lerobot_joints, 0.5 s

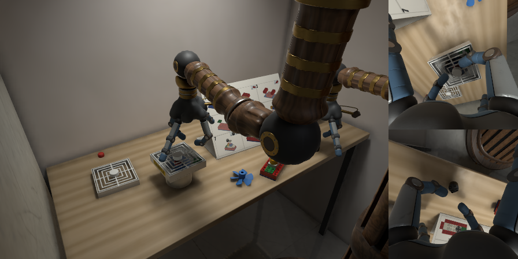R joints -1 -21 13 106 5 -85 -75, 361 -338 825, 0 0 -100, 45 89 0, 41, tips 0 -30 163, 146 0 157, 0 30 163, -143 0 160. L joints 11 -2 -15 102 0 -100 25, 523 206 918, 0 -1 -100, -93 -36 0, 42, tips 0 31 163, 145 0 158, 0 -31 163, -146 0 158. Torso joints 638. Base. Camera -142 609 1432, 73 -46 -51, -54 -84 -2
{"right_j1.pos": -1.2, "right_j2.pos": -20.7, "right_j3.pos": 13.2, "right_j4.pos": 105.6, "right_j5.pos": 4.8, "right_j6.pos": -85.4, "right_j7.pos": -74.6, "right_grip.pos": 21, "right_thumb_x.pos": 0.0, "right_thumb_y.pos": -30.4, "right_thumb_z.pos": 162.8, "right_index_x.pos": 145.6, "right_index_y.pos": 0.1, "right_index_z.pos": 157.5, "right_middle_x.pos": 0.0, "right_middle_y.pos": 30.5, "right_middle_z.pos": 162.8, "right_ring_x.pos": -143.4, "right_ring_y.pos": -0.1, "right_ring_z.pos": 159.9, "left_j1.pos": 11.1, "left_j2.pos": -1.7, "left_j3.pos": -14.9, "left_j4.pos": 102.1, "left_j5.pos": 0.0, "left_j6.pos": -100.4, "left_j7.pos": 25.0, "left_grip.pos": 21, "left_thumb_x.pos": 0.0, "left_thumb_y.pos": 30.6, "left_thumb_z.pos": 162.9, "left_index_x.pos": 145.3, "left_index_y.pos": 0.0, "left_index_z.pos": 158.0, "left_middle_x.pos": -0.1, "left_middle_y.pos": -30.5, "left_middle_z.pos": 162.7, "left_ring_x.pos": -145.9, "left_ring_y.pos": -0.2, "left_ring_z.pos": 157.6, "t1.pos": 637.7, "forward.pos": 0.0, "left.pos": 0.0, "turn_left.pos": 0.0}

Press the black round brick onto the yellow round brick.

{"right_j1.pos": -1.2, "right_j2.pos": -20.7, "right_j3.pos": 13.2, "right_j4.pos": 105.6, "right_j5.pos": 4.8, "right_j6.pos": -85.3, "right_j7.pos": -74.6, "right_grip.pos": 21, "right_thumb_x.pos": 0.0, "right_thumb_y.pos": -30.3, "right_thumb_z.pos": 163.1, "right_index_x.pos": 145.1, "right_index_y.pos": 0.1, "right_index_z.pos": 158.0, "right_middle_x.pos": 0.0, "right_middle_y.pos": 30.6, "right_middle_z.pos": 162.7, "right_ring_x.pos": -147.3, "right_ring_y.pos": -0.1, "right_ring_z.pos": 156.0, "left_j1.pos": 12.3, "left_j2.pos": -0.3, "left_j3.pos": -13.3, "left_j4.pos": 100.6, "left_j5.pos": 0.0, "left_j6.pos": -100.1, "left_j7.pos": 22.4, "left_grip.pos": 21, "left_thumb_x.pos": 0.0, "left_thumb_y.pos": 30.6, "left_thumb_z.pos": 163.2, "left_index_x.pos": 145.6, "left_index_y.pos": 0.0, "left_index_z.pos": 157.8, "left_middle_x.pos": 0.0, "left_middle_y.pos": -30.9, "left_middle_z.pos": 162.9, "left_ring_x.pos": -145.8, "left_ring_y.pos": -0.2, "left_ring_z.pos": 157.8, "t1.pos": 637.7, "forward.pos": -0.1, "left.pos": -0.1, "turn_left.pos": 0.0}
